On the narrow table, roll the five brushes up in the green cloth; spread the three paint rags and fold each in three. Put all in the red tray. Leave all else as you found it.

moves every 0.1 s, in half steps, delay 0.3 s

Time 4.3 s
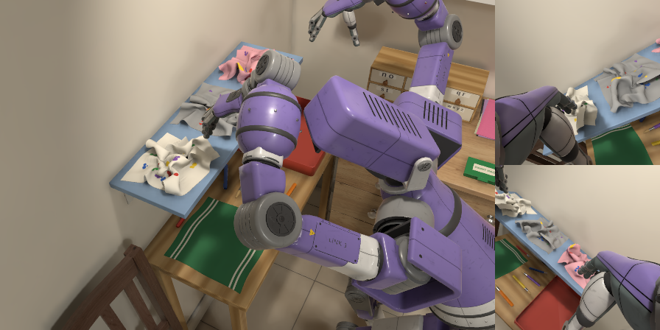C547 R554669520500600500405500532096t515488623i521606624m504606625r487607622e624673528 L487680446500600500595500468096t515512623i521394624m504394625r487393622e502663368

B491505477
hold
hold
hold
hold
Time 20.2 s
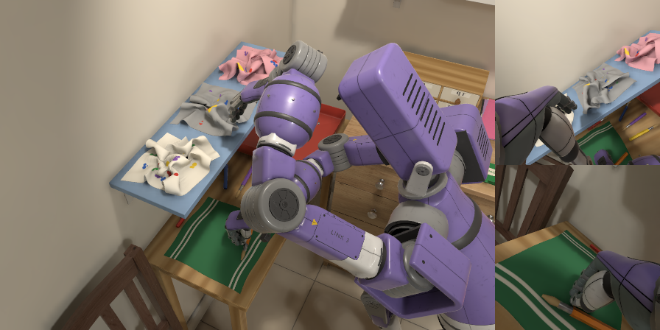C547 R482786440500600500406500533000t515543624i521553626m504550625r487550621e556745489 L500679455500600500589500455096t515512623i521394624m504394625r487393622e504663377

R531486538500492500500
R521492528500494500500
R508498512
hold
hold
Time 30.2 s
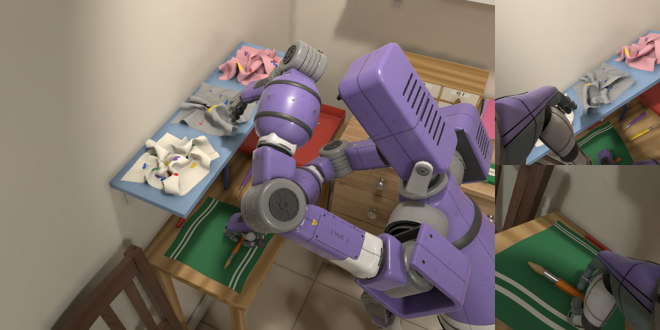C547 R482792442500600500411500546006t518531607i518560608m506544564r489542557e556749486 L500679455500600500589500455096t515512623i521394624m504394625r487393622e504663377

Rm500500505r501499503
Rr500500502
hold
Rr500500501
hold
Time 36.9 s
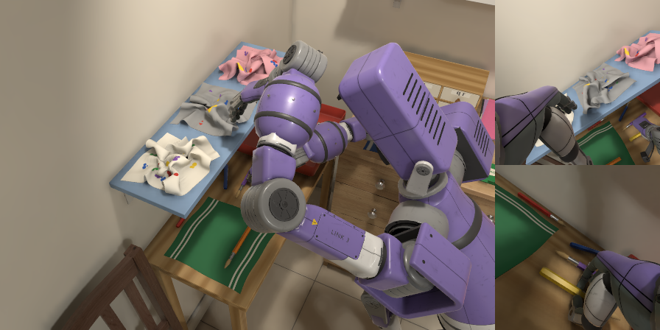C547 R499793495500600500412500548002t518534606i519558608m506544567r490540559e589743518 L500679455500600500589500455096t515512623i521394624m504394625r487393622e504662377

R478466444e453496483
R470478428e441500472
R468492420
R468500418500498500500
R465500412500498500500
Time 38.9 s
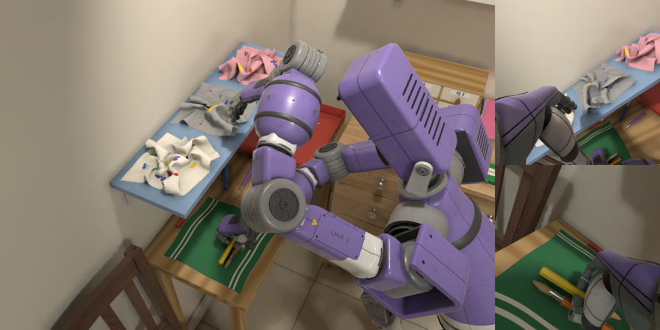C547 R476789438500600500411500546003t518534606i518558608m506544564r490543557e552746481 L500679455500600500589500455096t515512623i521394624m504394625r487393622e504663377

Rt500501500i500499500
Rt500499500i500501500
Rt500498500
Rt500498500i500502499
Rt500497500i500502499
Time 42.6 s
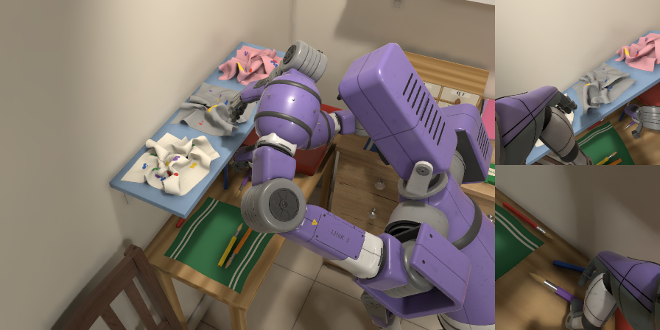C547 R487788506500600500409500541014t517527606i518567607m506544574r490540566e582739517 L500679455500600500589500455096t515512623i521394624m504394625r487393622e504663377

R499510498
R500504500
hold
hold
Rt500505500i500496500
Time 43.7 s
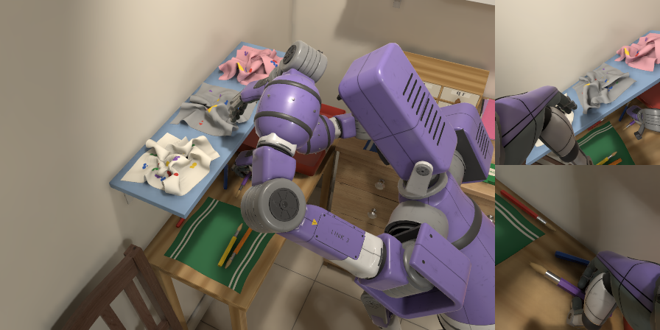C547 R487793506500600500409500541008t517531606i518564607m506544574r490540566e583741516 L500679455500600500589500455096t515512623i521394624m504394625r487393622e504663377

Rt500499500i500499500
Rt500501498i500499498m500500499r500500499
Rt501503498i501497498m500500497r500500497
Rt501503498
Rt501503499i501496499m500500497r500500497
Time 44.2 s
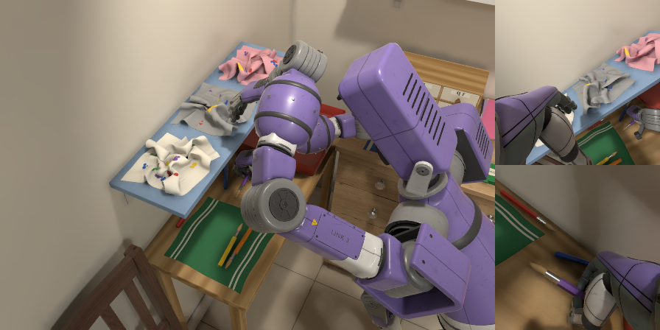C547 R487793507500600500409500541004t517532607i518558608m506544574r490540566e583741516 L500679455500600500589500455096t515512623i521394624m504394625r487393622e504663377

Rt500503499m500500497r500500497
Rm500500497r500500497
Rm500500497r500500497
R500496500
R500490500m500500497r500501498
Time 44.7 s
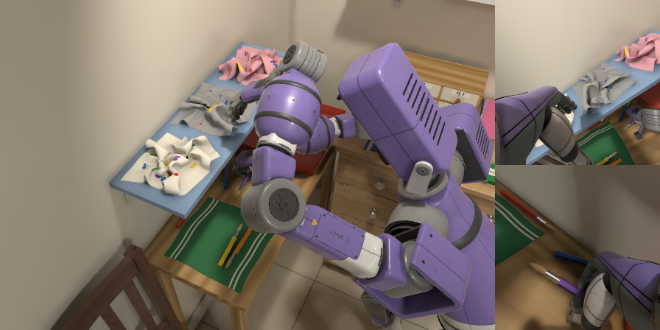C547 R487793507500600500409500541003t518533606i519558608m506544571r490540562e583741516 L500679455500600500589500455096t515512623i521394624m504394625r487393622e504663377

R500484500
R500480500
R496474484i500496498m500501499r500501499
R490464454e478488496
R485468431e467492488
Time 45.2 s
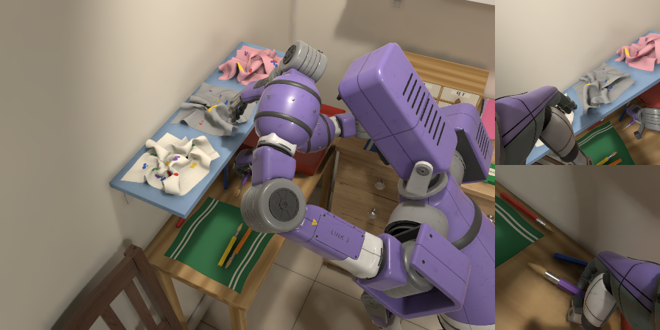C547 R487791507500600500409500541003t518534606i519558608m507544566r490541558e583740517 L500679455500600500589500455096t515512623i521394624m504394625r487393622e504663377

R488482423
R492496421
R493498416499502498500
R493500416
R493500416
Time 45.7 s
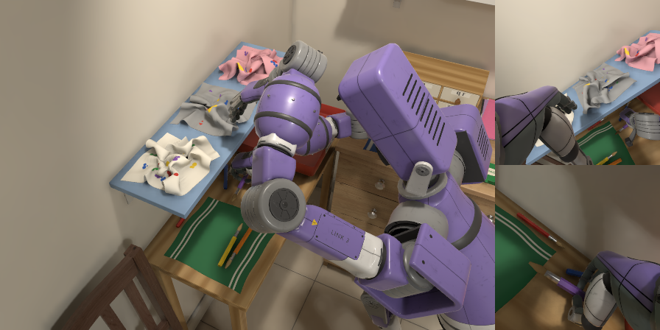C547 R485784494500600500409500541003t518534606i518558608m507545565r490542557e577739514 L500679455500600500589500455096t515512623i521394624m504394625r487393622e504663377

R494500418e463508463
R495498415500502500500e462506461
R494498422e465506457
R495500424e467508456
R494500431500502500500e469506457
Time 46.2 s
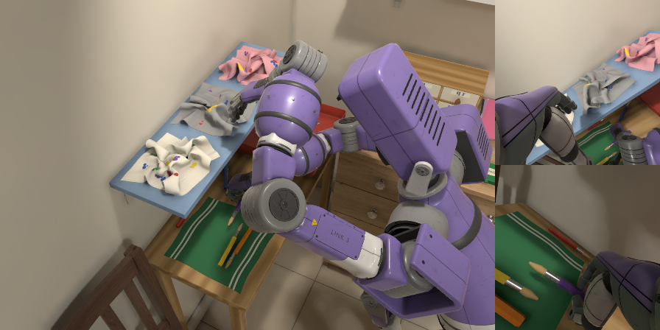C547 R483784470500600500409500542003t518534606i518558608m507545565r490542557e567743504 L500679455500600500589500455096t515512623i521394624m504394625r487393622e504663377

R494500434
R493502445
R495510464
R495514476
R495518480
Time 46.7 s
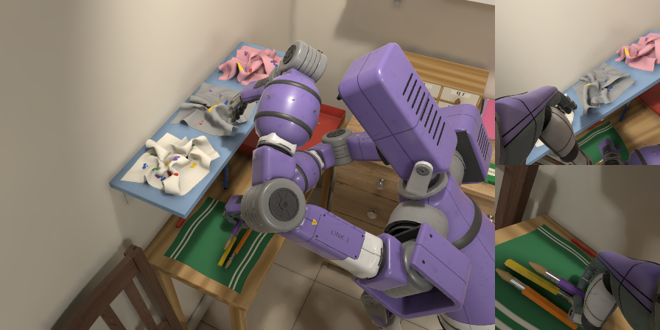C547 R481783450500600500410500544003t518534606i518558608m507545565r490542557e557745492 L500679455500600500589500455096t515512623i521394624m504394625r487393622e504663377

R496514484
hold
R499502498
hold
R500500500
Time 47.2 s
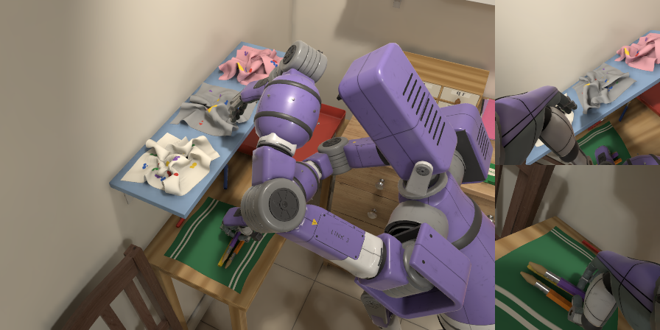C547 R480787443500600500410500544003t518534606i518558608m507545565r490542557e555746486 L500679455500600500589500455096t515512623i521394624m504394625r487393622e504663377

R500502500
R502510499
R502512499
hold
hold
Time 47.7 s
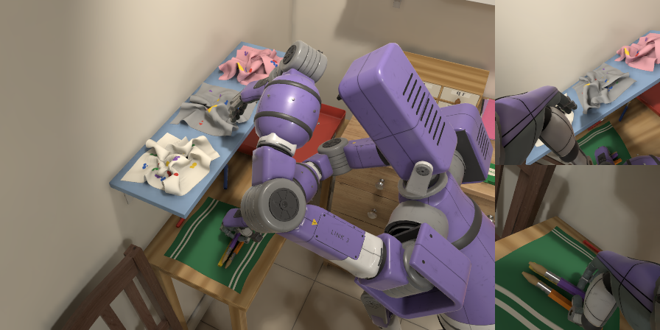C547 R480787443500600500410500544003t518534606i518558608m507545565r490542557e555747486 L500679455500600500589500455096t515512623i521394624m504394625r487393622e504663377

hold
Rt500501500i500498499
Rt501500500i500499500
Rt500499500i500501500
Rt500498500i500502500
Rt500497500i500502499
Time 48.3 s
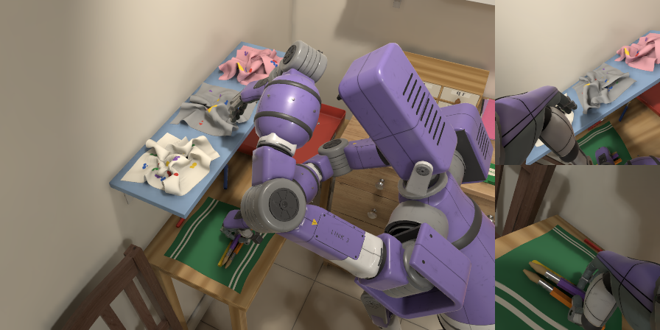C547 R480789443500600500410500544003t518533606i518558608m507545565r490542557e556747486 L500679455500600500589500455096t515512623i521394624m504394625r487393622e504663377

Rt500497501i500503500
Rt499494501i499507500m500499504r500499503
Rt499496500m500500506r500499505
Rm500499507r500498506
Rt500500499m500500505r500499505
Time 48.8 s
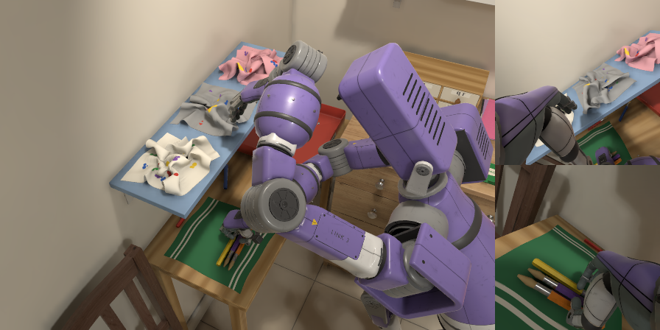C547 R480789443500600500410500544009t518529607i518562608m507545565r490542557e556747486 L500679455500600500589500455096t515512623i521394624m504394625r487393622e504663377

Rr500500504
Rm500500502
Rr500500501
hold
hold
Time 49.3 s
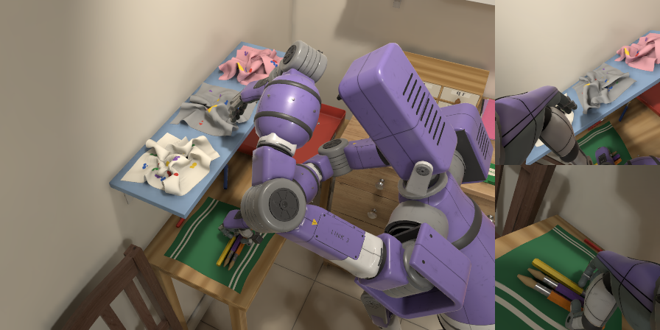C547 R480789443500600500410500544014t517526606i517567608m507544573r490540565e556747486 L500679455500600500589500455096t515512623i521394624m504394625r487393622e504663377

R501480506
R499464516
R493472535501494502500e505480533
R489490555501486502500
R488498569499484503500
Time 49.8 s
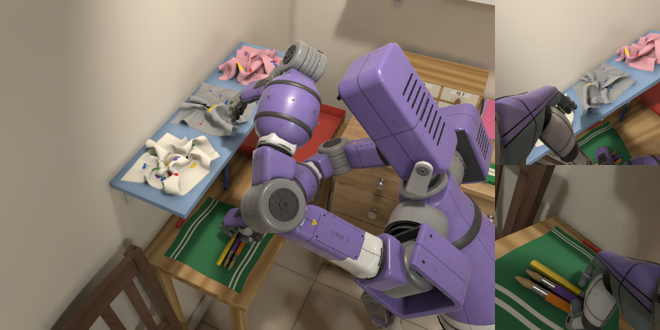C547 R480786444500600500410500544014t517526606i517567608m507544574r490540566e555747486 L500679455500600500589500455096t515512623i521394624m504394625r487393622e504663377

R487498576499482503500
R485498581501482502500
R483498587502484504500
R483498591500484504500e530478546
R482498594499484503500
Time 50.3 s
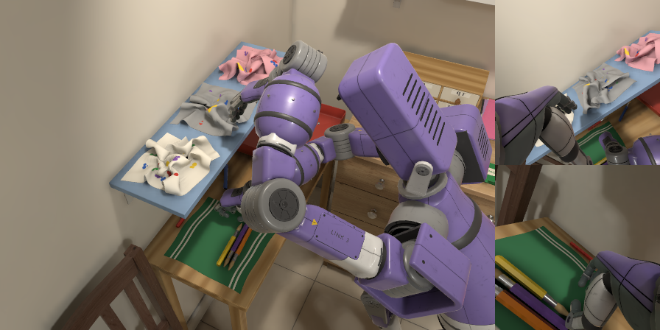C547 R477784461498600500405498531014t517526606i517567608m507544574r490540566e561743498 L500679455500600500589500455096t515512623i521394624m504394625r487393622e504663377

R483498596501484502500
R483500591502484504500
R484500589502484504500
R486500588501484502500
R486498583499484503500
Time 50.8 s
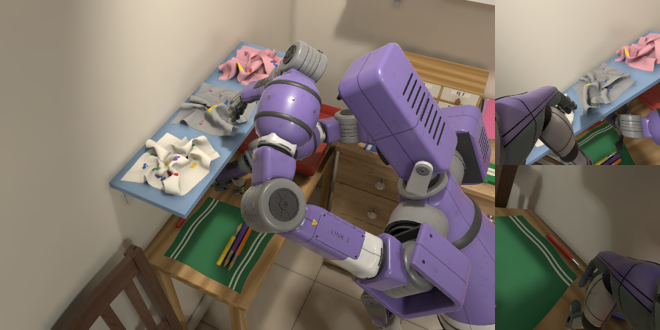C547 R472783486496600500401496516014t517526606i517567608m507544574r490540566e568738509 L500679455500600500589500455096t515512623i521394624m504394625r487393622e504663377

R489502572500484504500
R494520559
R498534541
R499526521
hold
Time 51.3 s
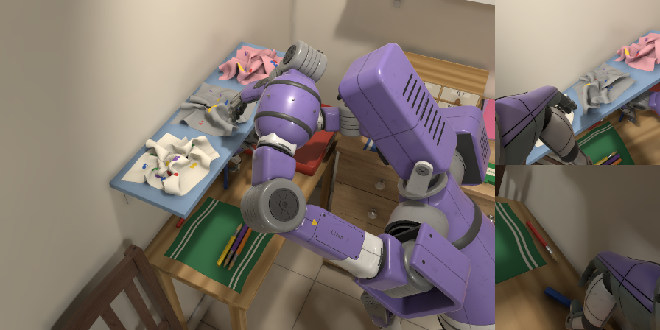C547 R469783507493600500400493502014t517526606i517567608m507544574r490540566e570734513 L500679455500600500589500455096t515512623i521394624m504394625r487393622e504663377

R500500500
hold
R500502500
R500510500
R502520499
R502524499
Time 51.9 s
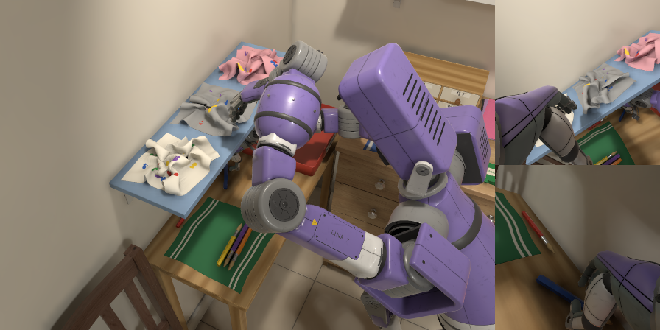C547 R468788512493600500400493501014t517526606i517567608m507544574r490540566e570735512 L500679455500600500589500455096t515512623i521394624m504394625r487393622e504663377

R499522498500498500500
R499512498
R500504500
hold
hold
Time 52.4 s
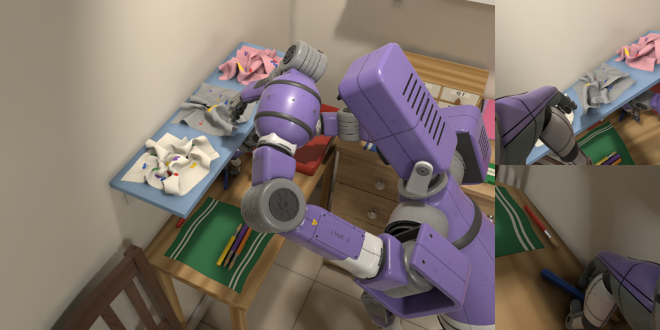C547 R469793512493600500400493501014t517526606i517567608m507544574r490540566e570737511 L500679455500600500589500455096t515512623i521394624m504394625r487393622e504663377

Rt500505501i500495500
hold
Rt500504500i500495500
Ri500495500
Rt500501500i500495500
Rt500502501i501495500
Rt500503501i501494500
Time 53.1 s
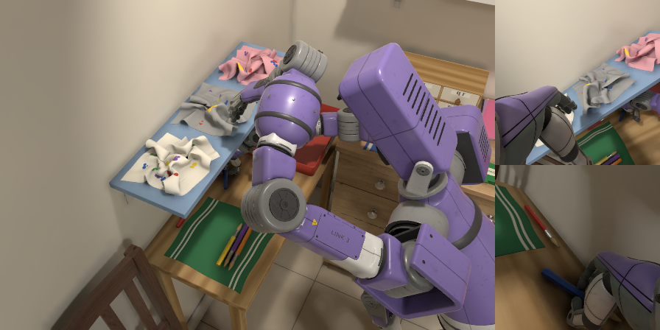C547 R469793512493600500400493500007t517531606i518562608m507544574r490540566e570737510 L500679455500600500589500455096t515512623i521394624m504394625r487393622e504663377

Rt501500500i500498499
Rt501502498i501497497m500500498r500500498
Rt501503498m500500497r500500497
Rt500504499i501495498m500500497r500500497
Rt500503499m500500497r500500497
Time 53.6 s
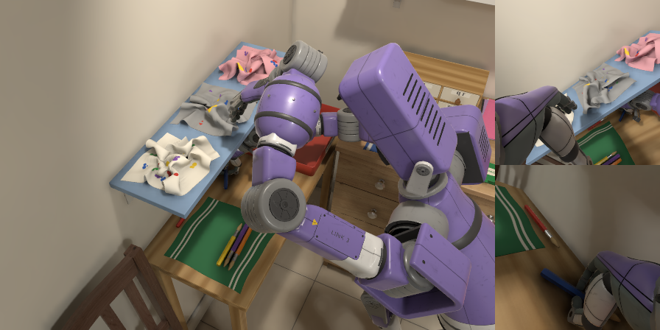C547 R469793512493600500400493500004t517532607i518558609m507544574r490540566e570737510 L500679455500600500589500455096t515512623i521394624m504394625r487393622e504663377

Rm500500497r500500497
Rm500500497r500500497
hold
R500498500m500500497r500501498
R500492500
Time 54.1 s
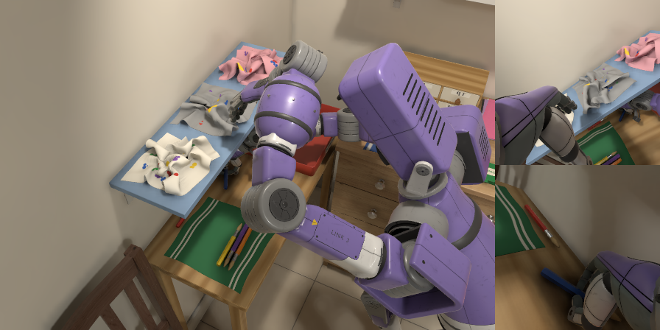C547 R469793512493600500400493500002t518534606i519558608m507544569r490540561e570737510 L500679455500600500589500455096t515512623i521394624m504394625r487393622e504663377

R500484500e502486508
R502478499m500501498r500501499
R506472481500504500500
R514462453500508500500
R517466431500512500500
R516482420499514498500
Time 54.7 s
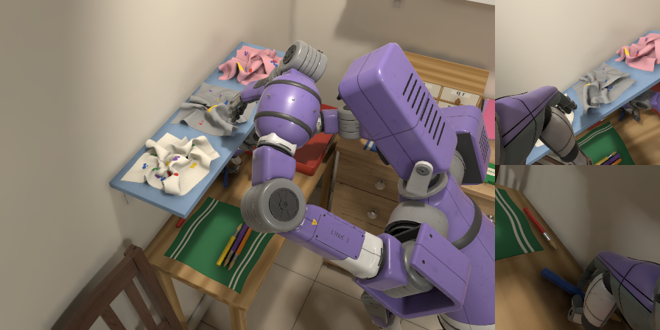C547 R469791512493600500400493500002t518534606i519558609m507544566r490541558e570735512 L500679455500600500589500455096t515512623i521394624m504394625r487393622e504663377

R512496418499514498500
R509498415499514498500
R509500415499514498500
R510500414499514498500
R510500412499514498500e471512470
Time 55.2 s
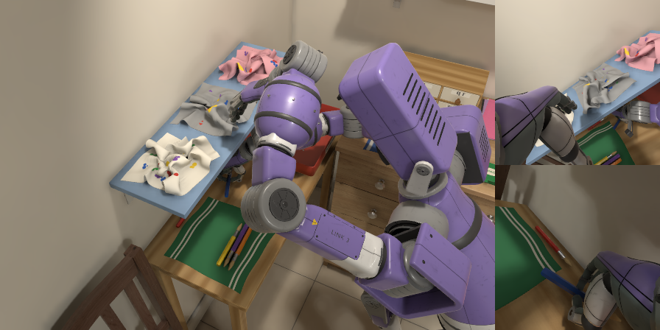C547 R473784494493600501401493511003t518534606i519558609m507545564r490542558e572736513 L500679455500600500589500455096t515512623i521394624m504394625r487393622e504663377

R508500413499514498500
R507498416499514498500
R507500416499514498500
R505500421501514497500
R504498424501514497500
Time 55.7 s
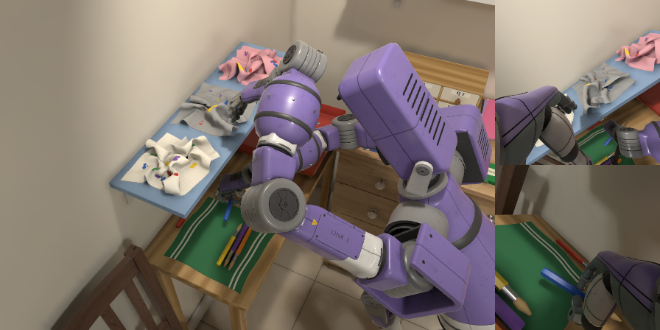C547 R475783471494600501403494525003t518534606i519558609m507545564r490542558e566741505 L500679455500600500589500455096t515512623i521394624m504394625r487393622e504663377

R503500431499514498500e469504451
R503500436499514498500e469502453
R500504446500510500500e476504456
R496514462500504500500
R495522473
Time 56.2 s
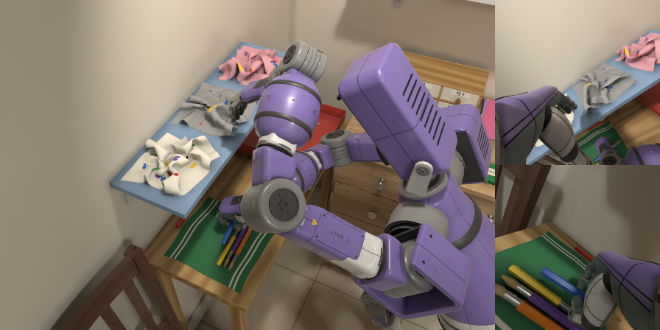C547 R477783449496600501408496538003t518534606i519558609m507545564r490542558e557744491 L500679455500600500589500455096t515512623i521394624m504394625r487393622e504663377

R495526478
R496522484
hold
hold
hold
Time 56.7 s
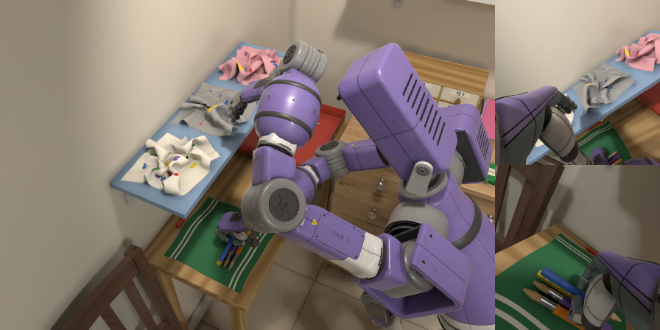C547 R476787439497600501410496543003t518534606i519558609m507545564r490542558e553746482 L500679455500600500589500455096t515512623i521394624m504394625r487393622e504663377

Rt500501499i500497499
Rt501500500i500499500
Rt500499500i500501500
Rt500498500i500502499
Rt499497500i500502499
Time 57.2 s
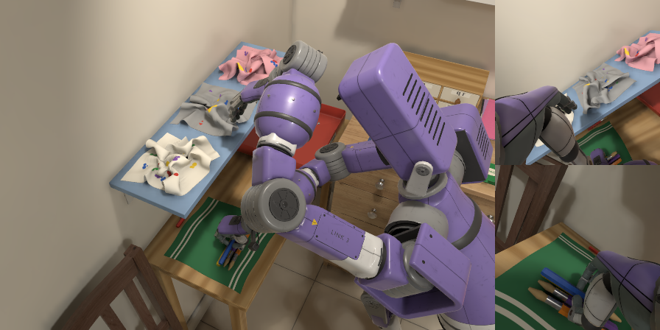C547 R476789438496600501409496542003t518533606i518558609m507545564r490542558e553747481 L500679455500600500589500455096t515512623i521394624m504394625r487393622e504663377

Rt500497501i500503500
Rt499493501i499508499m500499504r500499503
Rt500496500m500500506r500499505
Rm500500506r500499506
Ri500501500m500500505r500499505
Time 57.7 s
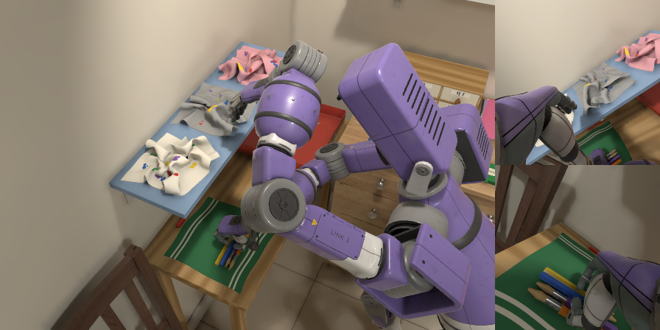C547 R476789438496600501409496542009t518529607i518562609m507545564r490542558e553747481 L500679455500600500589500455096t515512623i521394624m504394625r487393622e504663377

Rm500499504
Rr500500502
hold
hold
R500490500
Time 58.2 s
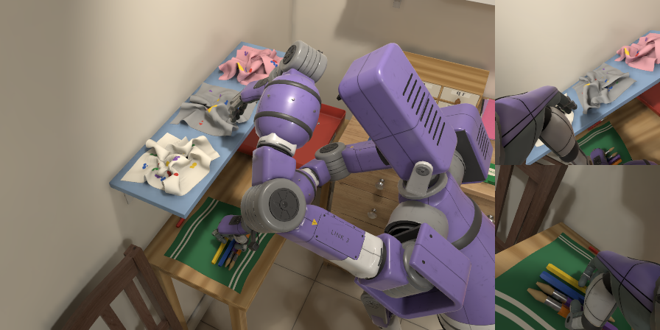C547 R476789438496600501409496542015t518526607i517568608m507544573r490540565e553747481 L500679455500600500589500455096t515512623i521394624m504394625r487393622e504663377

R501480502
R502476504
R503480505
R515484517
R529488530499502498500
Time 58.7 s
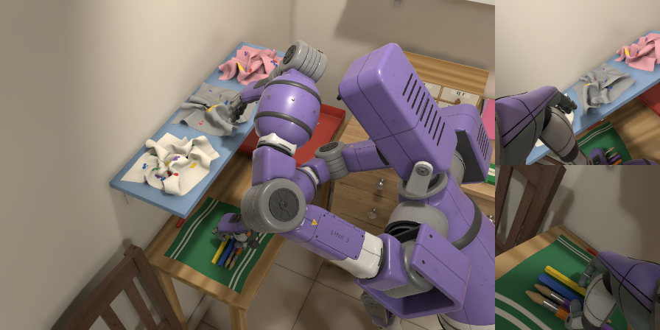C547 R476786438497600501409496542015t518526607i517568608m507543574r490540566e553746482 L500679455500600500589500455096t515512623i521394624m504394625r487393622e504663377

R538490539e523498542
R541490542501502497500e528498546
R546490546501502497500e533500548
R550492551499502498500e540502552
R554492553499502498500e548502556
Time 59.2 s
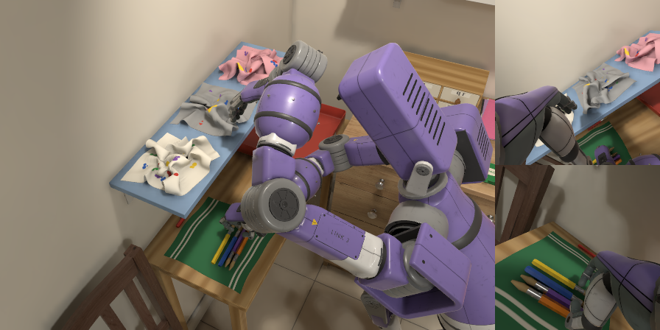C547 R482782445497600501410497543015t518526607i517568608m507543574r490541566e556746489 L500679455500600500589500455096t515512623i521394624m504394625r487393622e504663377

R558494558e553500556
R562494561498502496500e560496557
R565494563e567492558
R567494567e574488557
R565496562e574486550
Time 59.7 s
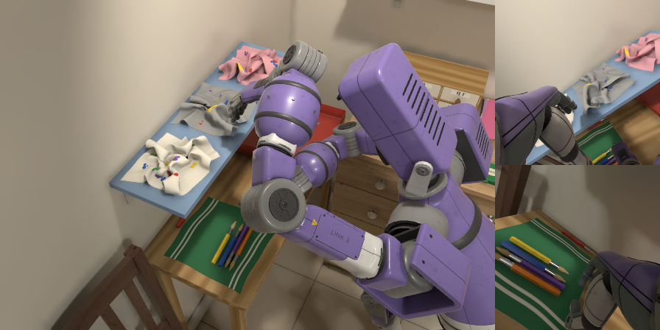C547 R497780460498600501411498545015t518526607i517568608m507543574r490541566e568746503 L500680455500600500589500455096t515512623i521394624m504394625r487393622e504663377

R539496538501502497500
R513500513
hold
hold
hold
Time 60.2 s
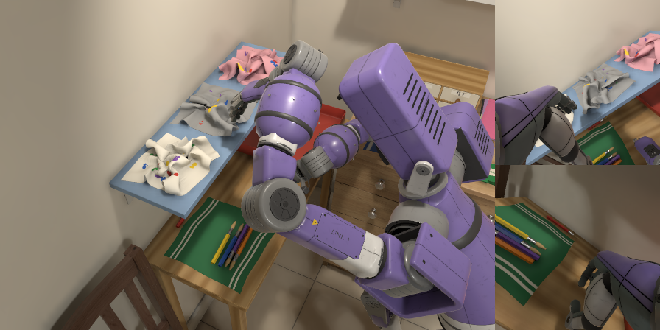C547 R512778474500600500411500546015t518526607i517568608m507543574r490541566e586743517 L500679455500600500589500455096t515512623i521394624m504394625r487393622e504663377

hold
hold
L502506499501500497500
L505514497500500491500e498502492
L511522495502498486500e498500487
L516530492501496479500e495504482
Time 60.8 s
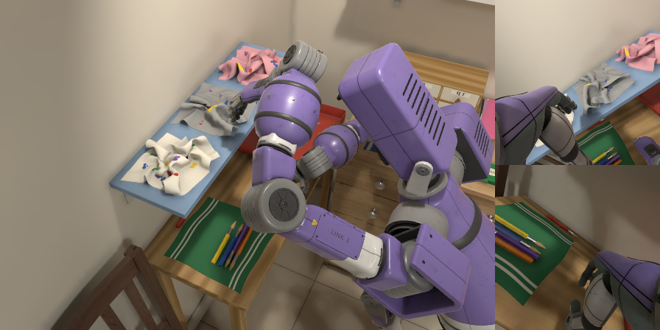C547 R512778474500600500411500546015t518526607i517568608m507543574r490541566e586743517 L500679455500600500589500455096t515512623i521394624m504394625r487393622e504663377

L521538489502496472500e492508479
L527544486503494465500e492510475
L534550483502490459500e492512471
L541552479500486451500e492514466
L548548476501482444500e492514462
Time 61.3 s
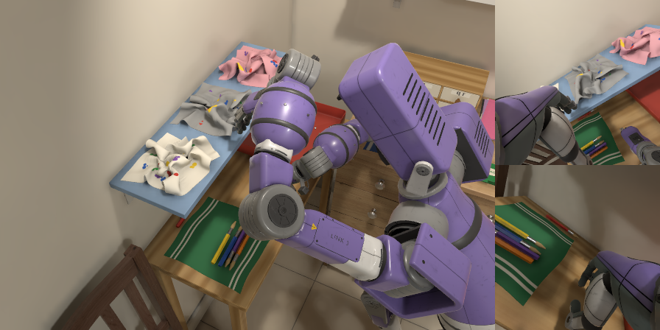C547 R512778474500600500411500546015t518526607i517568608m507543574r490541566e586743517 L504686453516599501589486457096t515512623i521394624m504394625r487393622e503664373

L554546473500478437500e492518453
L557538471497472432500e494520452
L562528471493466425500e495522451
L563516473492458417500e496524448
L557502476488454414500e499526445
